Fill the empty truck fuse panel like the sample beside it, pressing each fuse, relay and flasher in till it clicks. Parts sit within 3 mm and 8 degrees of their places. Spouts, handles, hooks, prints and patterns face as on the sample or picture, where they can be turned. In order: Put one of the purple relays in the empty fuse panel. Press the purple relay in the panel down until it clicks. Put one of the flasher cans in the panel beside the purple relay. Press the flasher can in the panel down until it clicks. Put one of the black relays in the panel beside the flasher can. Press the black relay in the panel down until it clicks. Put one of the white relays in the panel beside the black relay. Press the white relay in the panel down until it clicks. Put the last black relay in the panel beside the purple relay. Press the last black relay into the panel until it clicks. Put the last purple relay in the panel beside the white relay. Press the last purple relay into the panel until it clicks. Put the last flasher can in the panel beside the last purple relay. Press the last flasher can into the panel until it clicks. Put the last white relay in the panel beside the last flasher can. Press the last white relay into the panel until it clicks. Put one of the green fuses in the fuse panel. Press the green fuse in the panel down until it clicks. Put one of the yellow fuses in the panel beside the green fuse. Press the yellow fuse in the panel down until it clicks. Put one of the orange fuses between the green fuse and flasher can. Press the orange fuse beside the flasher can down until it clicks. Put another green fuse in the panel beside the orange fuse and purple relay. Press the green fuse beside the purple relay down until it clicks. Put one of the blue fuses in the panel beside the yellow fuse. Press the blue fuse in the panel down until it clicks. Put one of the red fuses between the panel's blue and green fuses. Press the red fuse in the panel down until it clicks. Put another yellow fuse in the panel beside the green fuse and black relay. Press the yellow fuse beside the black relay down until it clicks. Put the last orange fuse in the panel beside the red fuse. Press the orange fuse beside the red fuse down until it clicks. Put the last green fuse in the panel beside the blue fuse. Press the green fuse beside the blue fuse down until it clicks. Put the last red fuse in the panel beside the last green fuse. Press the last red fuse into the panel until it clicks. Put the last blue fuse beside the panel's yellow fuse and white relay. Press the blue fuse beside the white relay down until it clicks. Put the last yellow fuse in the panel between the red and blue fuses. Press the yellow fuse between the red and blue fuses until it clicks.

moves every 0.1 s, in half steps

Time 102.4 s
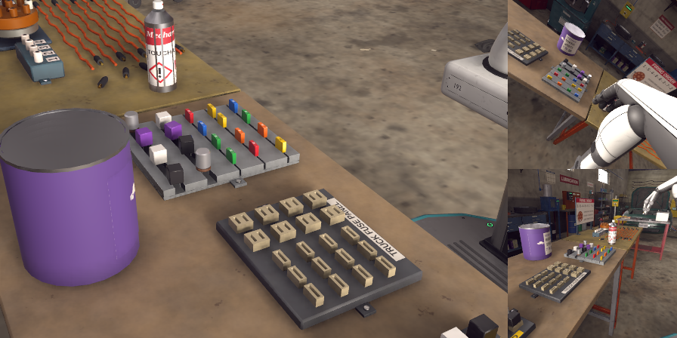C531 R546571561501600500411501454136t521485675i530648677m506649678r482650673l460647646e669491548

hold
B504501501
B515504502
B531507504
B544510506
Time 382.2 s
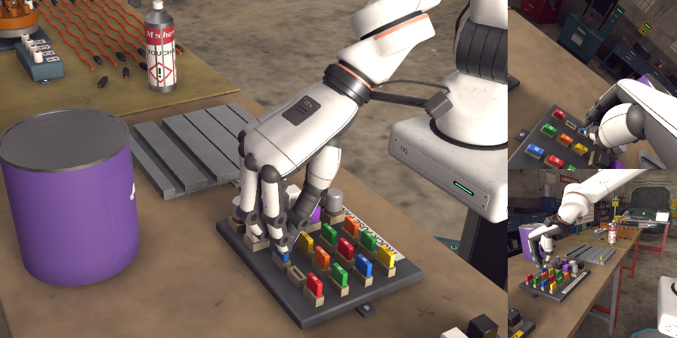C531 R514622410494600497413493450000t521560676i533572678m509571674r486558587l470557578e599513506

R503540506i497488495m499491497r500501496l500500497
Rr500501496l500501497
Rr500501496l500501497
R503536508r500501496l500501497
R505518507
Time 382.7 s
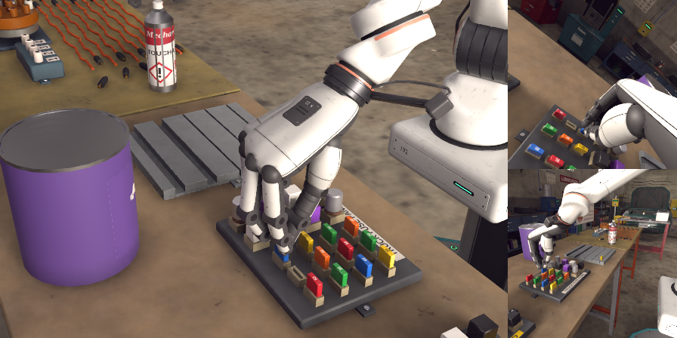C531 R514622410494600498413493450000t521561676i533572677m508571675r486559581l469558574e599513506

R507498508t504527489r499501498l500501498
R504480509t502517493i498494497m500496498r499500502l501500502
R502468517t501499498i500505499m500506500r500498508l502496504
R502462548t500487501i501515502m501512502l502496508
R503470581t500486501i501508500m501512502l500498508
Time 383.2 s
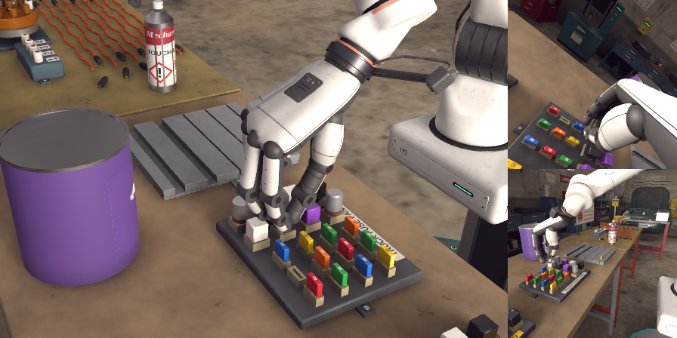C531 R515615417495600499413495451005t522555676i534582678m509581677r486557588l470555579e602511511

R503480601i500506501r500500503l499501505
R503490606r500500503l500501504
R502496607i499502500r500500503
R504498608r500500503
R504500608r500500503
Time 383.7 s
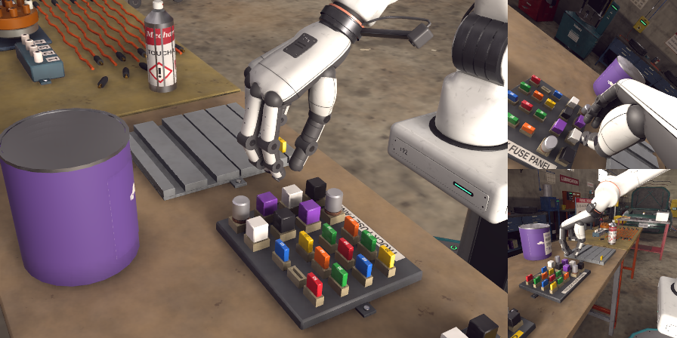C531 R516613445495600497413494451016t522548676i533585678m509586678r486557593l470556585e616509528

R504500608
R503500606
R502502607
R500506606
R501512605
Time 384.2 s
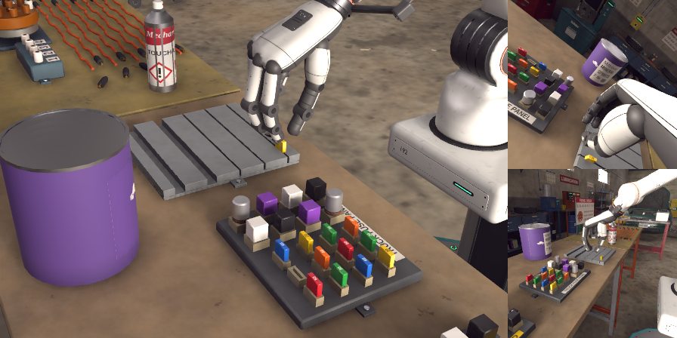C531 R516614474495600497413494451016t521548676i533585678m509586678r486557594l470556585e632511535

R501524589
R500536568
R499538540
R500532518
R499518506
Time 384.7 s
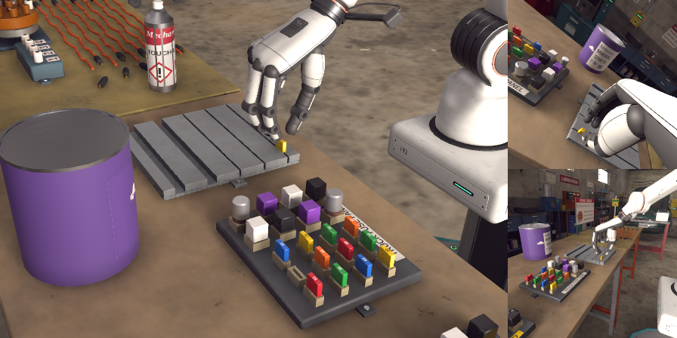C531 R517622486495600498413495451016t521548676i533585678m509586678r486557594l470556585e635512532

hold
R500500500
R500500500
hold
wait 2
R499500497
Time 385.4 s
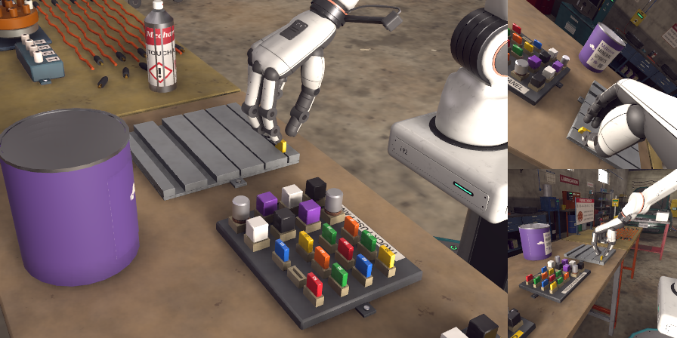C531 R517623486495600498413495451016t521548676i533585678m509586678r486557594l470556585e634511532

hold
hold
hold
R500506500500498500500
R499512502500496500500
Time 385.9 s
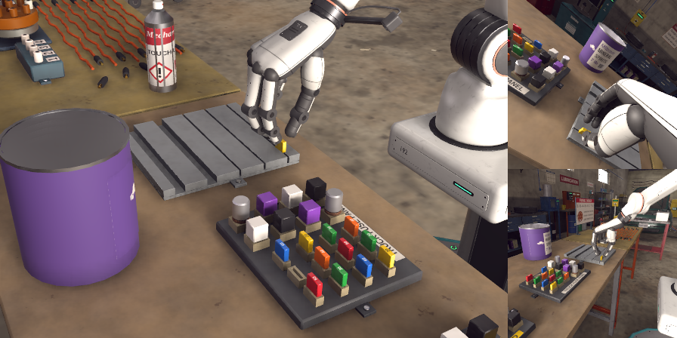C531 R517623485495600498413495450016t521548676i533585678m509586678r486557594l470556585e633511532

R501516503
R501516503500498500500t500501500i500497500m500498500
R500514500t500503500i500495500m500495500
R500508500i500495500
Rt500503500i500495500m500495500
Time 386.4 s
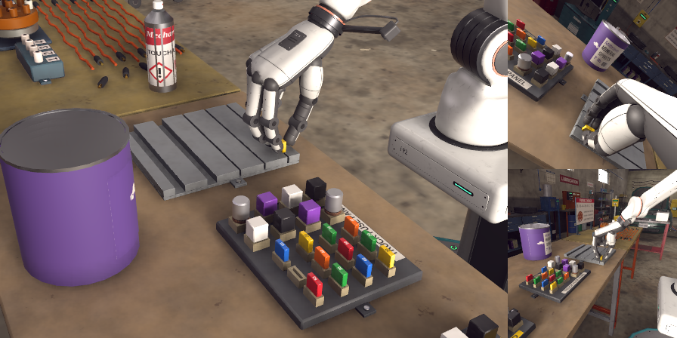C531 R517627486496600498414495449009t522550676i533581678m509581678r486557594l470556585e631511531

Rt500503500i500495500m500495500
Rt500503500i500494500m500495500
Rt500499500i500499500m499500500
Rt501510497i499495498m499496498r500500498l500500498
Rt502521492i498491495m499492495r500500496l500500496
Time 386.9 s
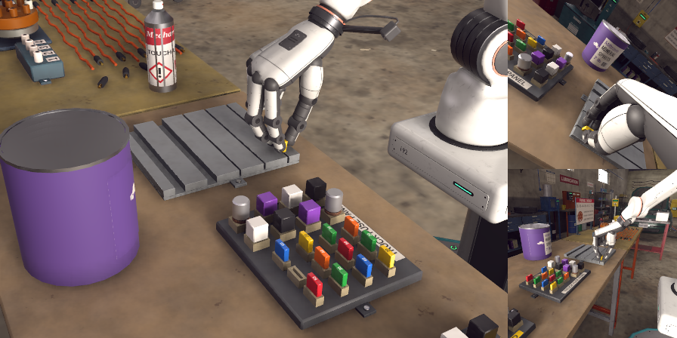C531 R517627486495600498414495449004t522551676i534577678m509578678r486557594l470556584e631511531

Rt503528489i497487494m499488493r500500496l501501496
R500496500t503526490m499488494r500500496l501501496
R500482500i497485495r500500496l501501496
R500462496r500500496
R502442470r500501496l500501497
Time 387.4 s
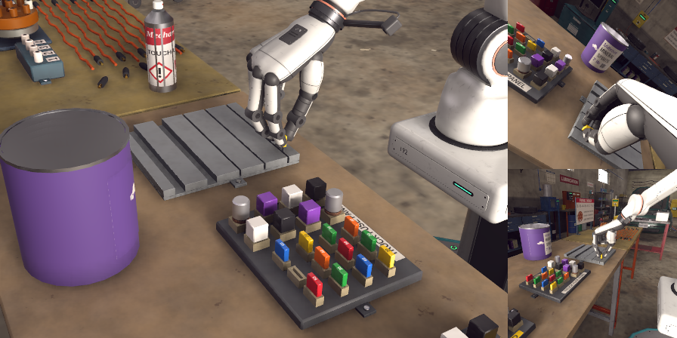C531 R517623485495600498414495449001t522554675i535576678m509577677r486557587l470557578e633511532

R503436438500498500500i496486494r499501496l500501497
R502450406
R503474384r499501496l500501497
R501492374
R504498373
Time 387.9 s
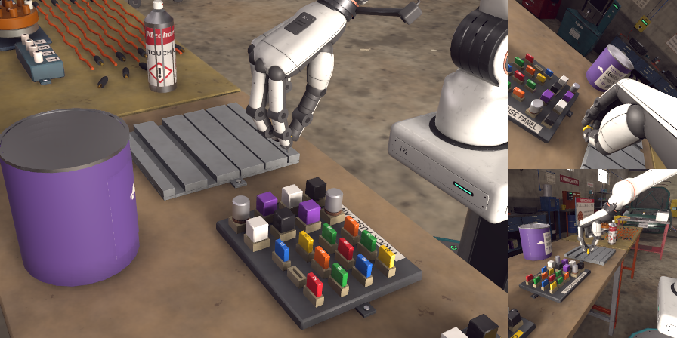C531 R517613460495600499415496448000t520555675i534576678m508576677r486558581l469559573e626510534

R505500370496498500500r500502499
R505500371
R505500371496498500500t502520492m499487494r500502499
R505502371
R504504378496498500500
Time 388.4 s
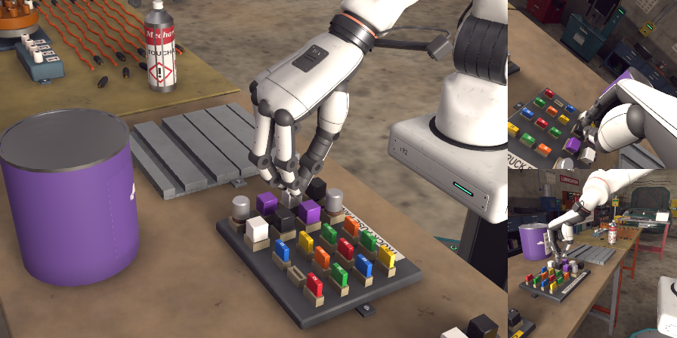C531 R518613425495600499415495447000t524559674i533572677m507575677r486560580l469559573e609509520

R503510382t500519493
R502520402
R502530431
R501534464
R499530493t499519492i497489496m500487493
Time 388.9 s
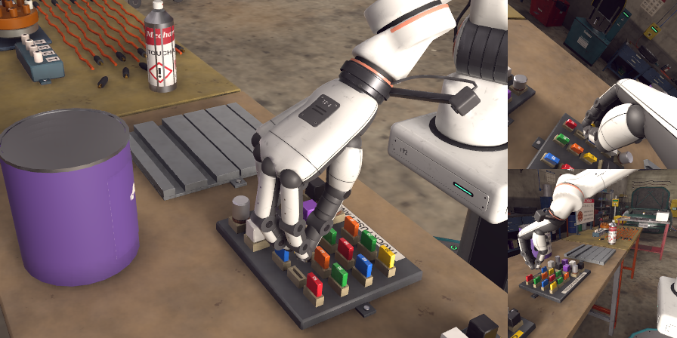C531 R519619401495600498416495447000t524559674i533572677m507576677r486560580l469559573e599513504

R498518504
hold
hold
hold
Rt498519492m500486493
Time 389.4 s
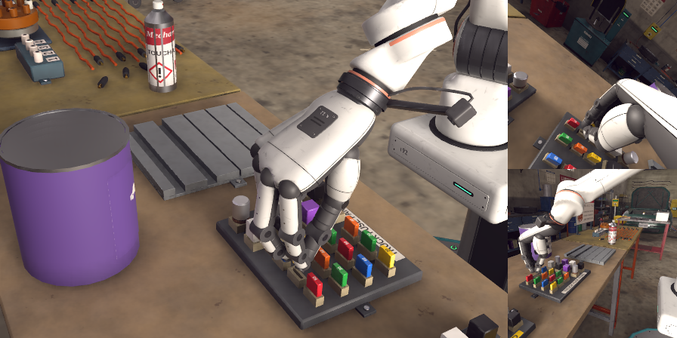C531 R518621401495600497416494447000t523559674i533572677m507575677r486560580l469559573e599513503

R501498503
R503498504
R502498505
hold
Rt497519492
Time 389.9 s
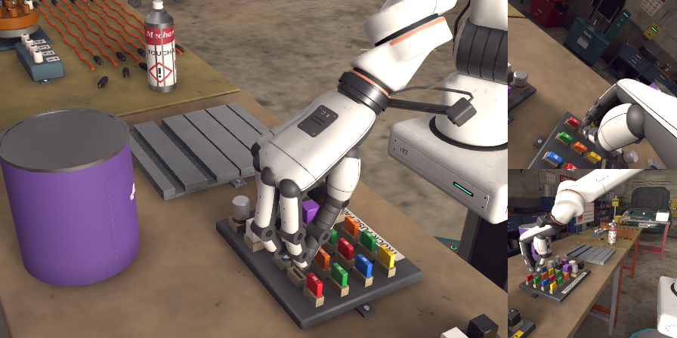C531 R519621402495600497416494447000t523559674i533572677m508575677r486560580l469559573e599513504

hold
hold
R501480503
R500464509500498500500
R491454534500492500500t496519492
R483456561502488501500
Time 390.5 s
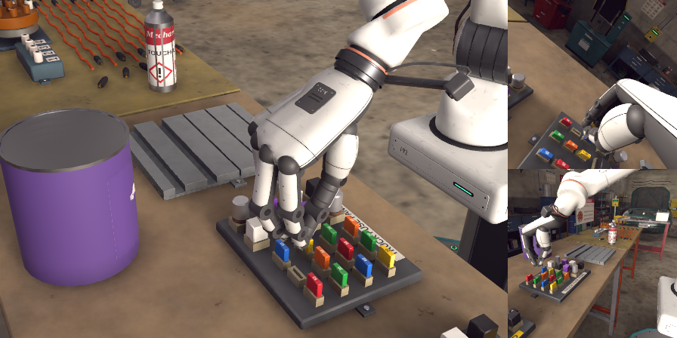C531 R517614406495600497418494444000t523559674i533572677m508576678r486560580l469559573e601512507

R478466581502484501500
R475482591502480501500
R474492588502480501500
R478496581502480501500
R480498573504480502500t495519493m500485492
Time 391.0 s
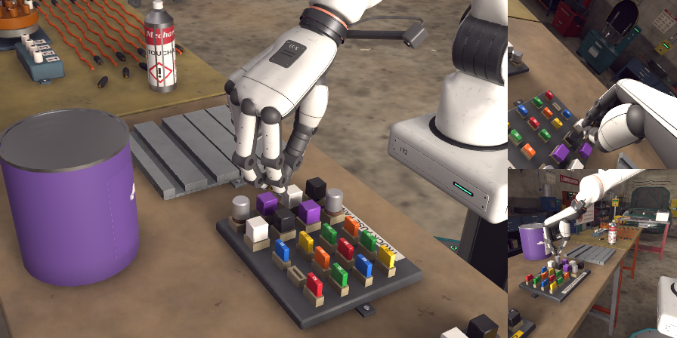C531 R511611428494600497429494430000t523559675i533571677m508576678r486560580l469559573e607510520

R479500575504480500500
R481500574504480500500
R480500577504478502500m499486493
R479498579504476502500
R475500586504474502500
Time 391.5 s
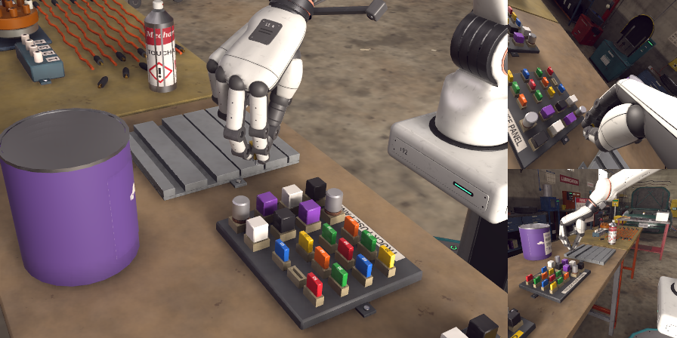C531 R505610449493600498445495417000t523558675i533571677m510576678r486560580l469559573e609509524

R474502592504474502500
R472508596504474502500
R473520594504476502500
R476534584504480500500
R483548563504484500500
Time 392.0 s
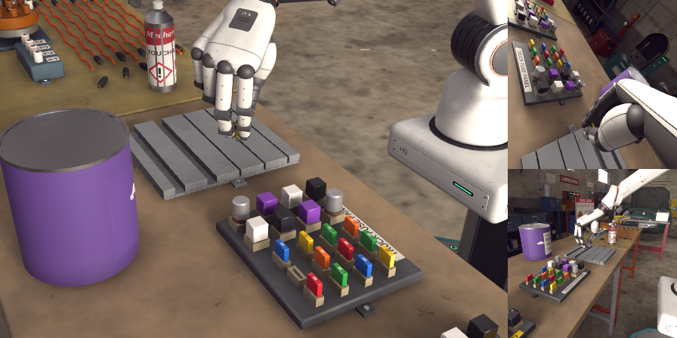C531 R498616473491600497464494407000t522558675i533571677m510576678r486560580l469559573e604510524

R490554540503488499500m498485492
R497546519503494499500
R499530506
R502512501
Rt495520492i497491496
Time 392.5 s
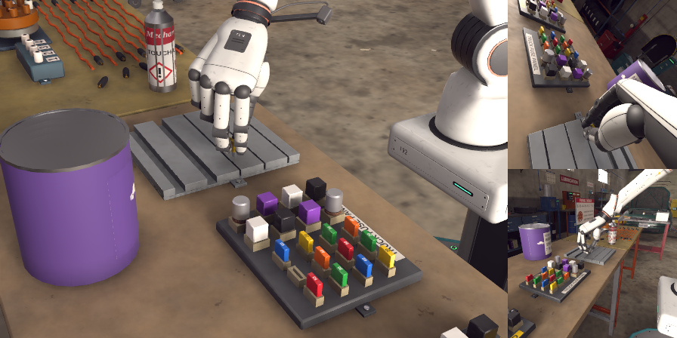C531 R497624476492600498468495405000t522558676i533571677m510576678r486560580l469559573e597511524

Rt494512495i498494498m498488494r499501499l500501499
Rm498488494
Ri499495498
Rt497514495m499488493
R500500500t498516495i499494498m499486493
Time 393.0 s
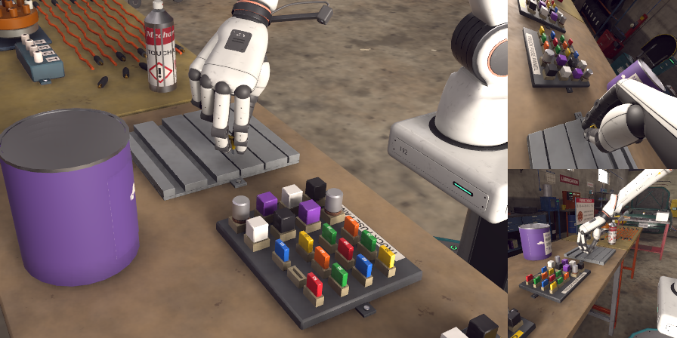C531 R497624476491600498468496405000t520556676i533569676m509576678r485561579l468560572e597511524

Rt498517494
Rm499486493
Rt498518493i498494497
Rt498519493i498493497m499485492
Rt498520493m499484492
R501500498500508500500
R501504498499520502500t499521492
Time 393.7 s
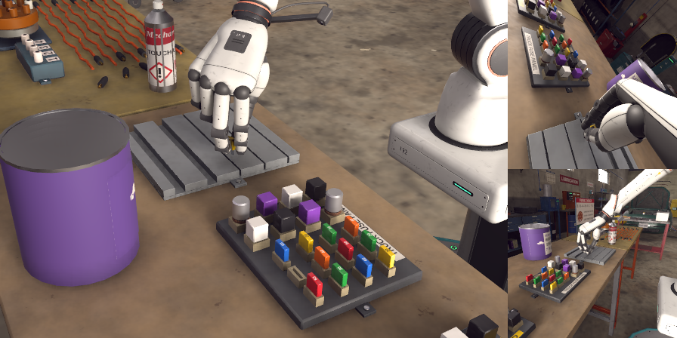C531 R497625476492600499466496406000t520556676i533568676m509576678r485561579l468560572e598511524

R504504497501526503500t499522491i497492496m498483491
R503504499502528501500t499523491
R501504498502520501500
R500504500m499482490
R502504501i498491496
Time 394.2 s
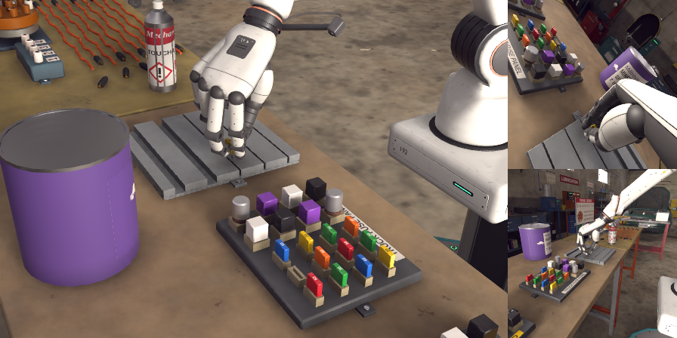C531 R497626476491600501449496414000t520557676i532568676m509576678r485561579l468560572e602510524

R502504501
R502504501
R500504500
hold
R502504501
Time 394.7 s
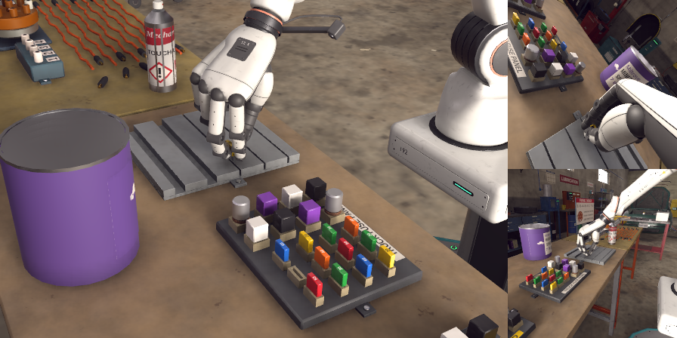C531 R497627476490600501449496414000t520557676i533567676m511576678r485561579l468560572e602510524

R502504501
Rt500523491
hold
hold
R502502501
R502500501t500518493i498494497m497486493
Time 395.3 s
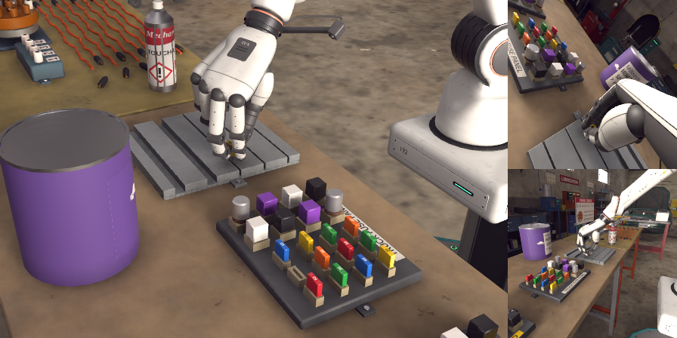C531 R497627476490600501449496414000t521557676i533567676m511576678r485561579l468560572e602510524

Rt500506498i499498499m499495498
Rt500499500i500501500m501500500
Rt500499500i500501500m501501500
Rt500498500i500502500m501502500
hold
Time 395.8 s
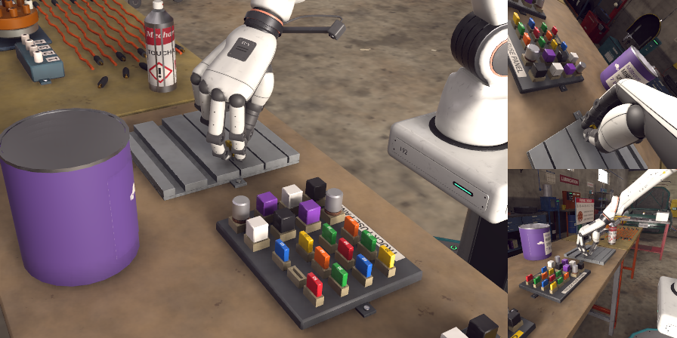C531 R497627476490600501449496414000t521554676i534569676m511579679r485561579l468560572e602510524

Rm500501499
Ri500501500
hold
Rr501500500l499500500
hold
hold
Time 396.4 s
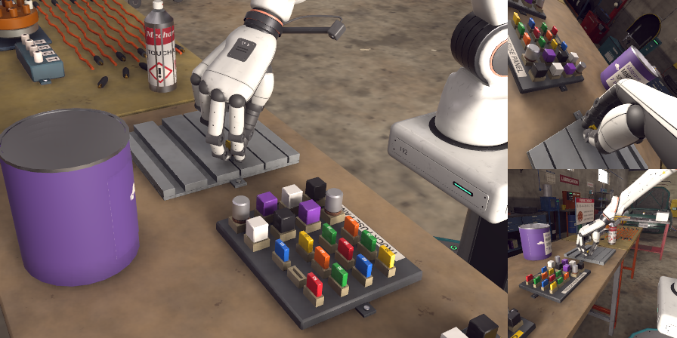C531 R497627476491600501449496414001t521553676i533571676m511580678r486561579l468560572e602510524

hold
Rr499500500l501500500
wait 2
R500498500500506500500t501504501i500502502m498494500r500496515l502495513
R500498500499512502500
Rt501501500i500503501m499499500
Rt500504498i500500499m500499498r500501501l501501500
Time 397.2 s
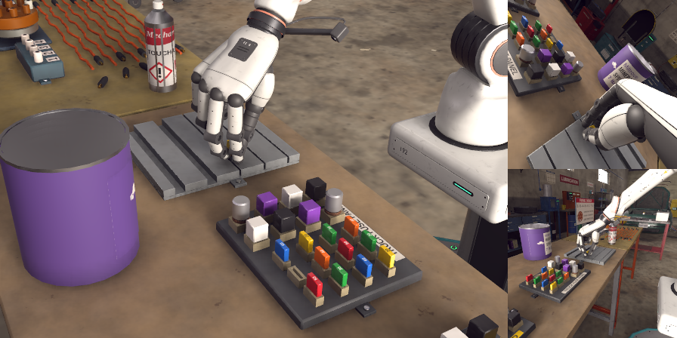C531 R497627476490599501445496417000t521554677i533574678m509578679r486557594l469555585e603510524

Rr500501496l501501497
Rt500505499i500497500m500496499l501501496
Rr500500496l500501496
Rt499504499r500501496
hold
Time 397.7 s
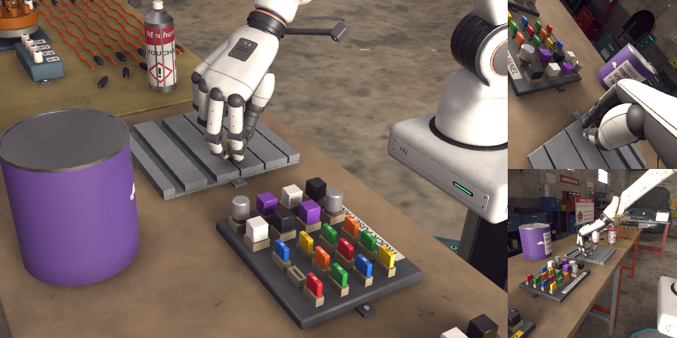C531 R497627476490599502445496417000t521556677i534571678m509578679r486558587l469557579e603510524

hold
R502498501500502500500t500502499m500498499
R502498501500504500500t501500500i500501500m500499500r500499501
Rt500499500m500501500
R502500501t500499500i500502500m500502500r500500501
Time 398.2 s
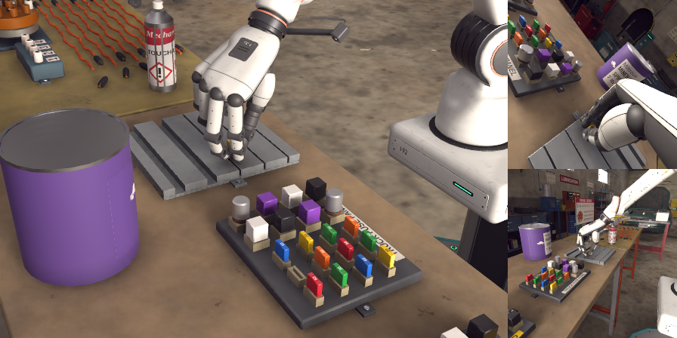C531 R497627476490599502443496418000t522554677i534572678m510579679r486558587l469557579e604510524

Rt500498500i500503500m500503500
Rt500498500i500503500
Ri500505500r500500501l500500501
Rt500501500i500504500m500499499r500500503l500500502
Rl501498504
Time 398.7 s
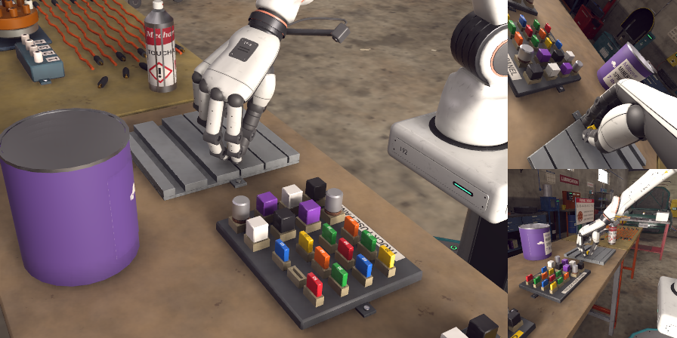C531 R497627476490599502443496418005t521553677i534578678m510580679r486558590l469557580e604510524

Rr500500503
Rr500500503l500500502
Rm499499500l500500502
Rr500499502
hold
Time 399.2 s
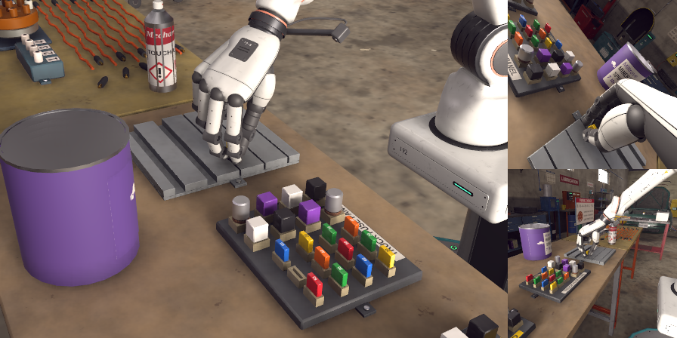C531 R497627476490599502443496418004t522554677i534578678m509579678r486557594l470555584e604510524

hold
Rt500501500m500499500
Rt500506500i500496501m500494500
hold
Rt500502499i500497500m500498499
Rt501512495i499496497m500494496r500501498l501501498
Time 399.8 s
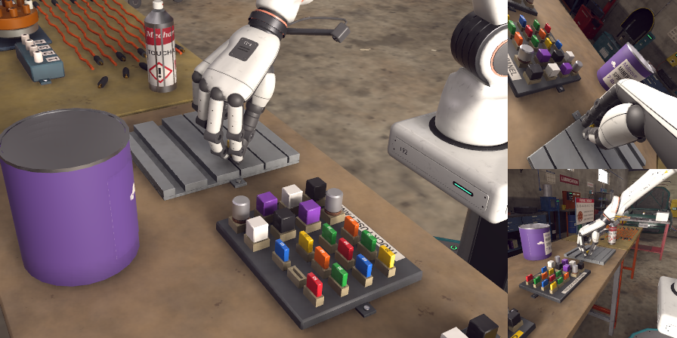C531 R497627476490599502443496418000t522555677i534574678m509577679r486557594l470555584e604510524

Rt502523491i498492495m499489493r500500496l501501496
Rt502529488i497490495m499485492r500500496
Rt502526489r500500496l501501496
R500498500r500500496l501501497
R500498500500498500500t501525490r500500496l501501497
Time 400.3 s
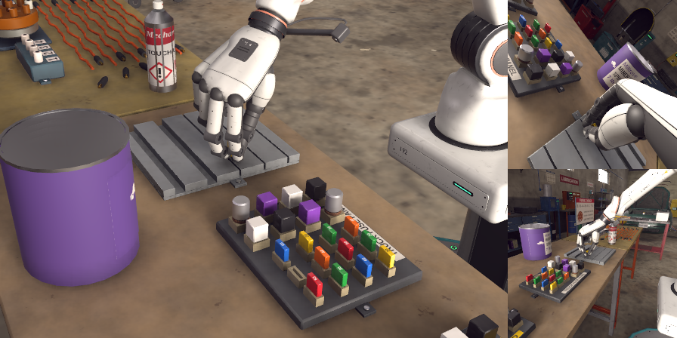C531 R497627476490599502443496418000t523559676i533573676m509577678r486557587l470557578e604510524

Rr500501496l500501497
R499500502500498500500r500501496l500500497
Rr499501496l500501497
R500498500
Rr499501497l500501498
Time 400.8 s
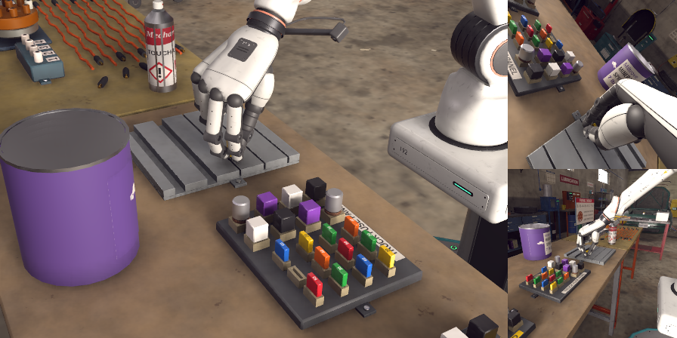C531 R497627475490599502444496417000t523559676i533573676m509577678r486558582l470558574e603510524

hold
Rr500502498l500501499
hold
Rt500518493i499494497m499489494r500502499
Rt499512496i499497499m499491496l500500499
Rt499509497i500498499m499493496
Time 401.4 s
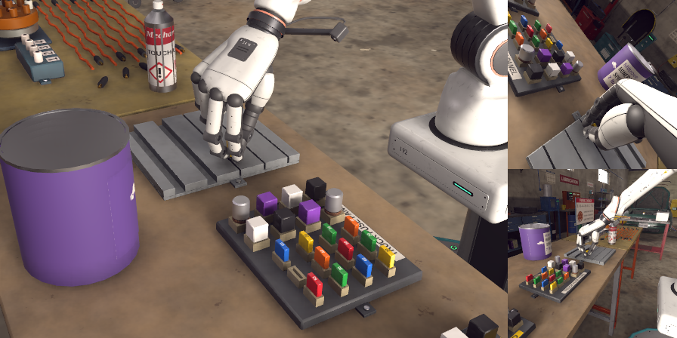C531 R497627475490599502444496417000t523558676i533573677m509578678r486561579l469560572e603510524

Rt499506498i500499500m499494497
Rt499504498i500500501
Rt498503499i500501500m500495498l501500501
Rt498502499i500501500m500496498r500500502l501499502
Rr500499503l501499503
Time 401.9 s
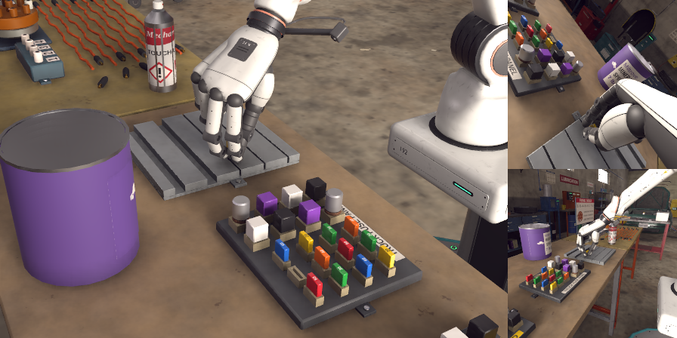C531 R497627475490599502444496417000t522557676i533574677m509577678r486561581l469559573e603510524

Rm500497499
R502500501500498500500t499501500m500499500r499500500l501500500
Rt500501500m500501500r500501498l500501498
R501498503500498500500t500499500i500501500
hold
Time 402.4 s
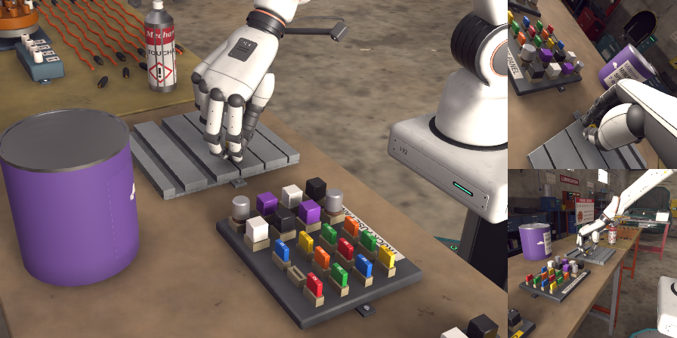C531 R497627476490599502446496416000t522555677i533575677m509579678r486561580l469559573e603510524

hold
hold
hold
R500500500
hold
R500498500
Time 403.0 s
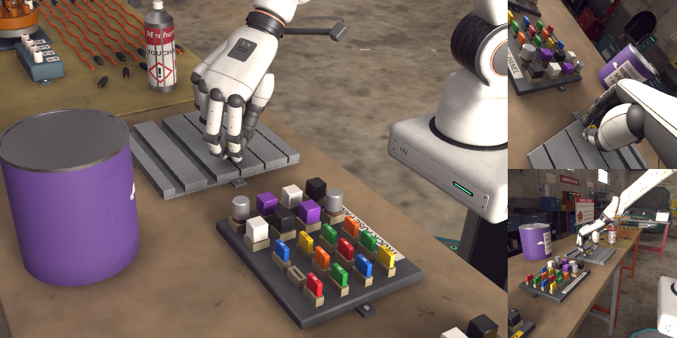C531 R497627476490599502446496416001t522555677i533576677m509579678r486561580l469559573e603510524

hold
R500498500
Rm500500499
hold
hold
Rt500501499
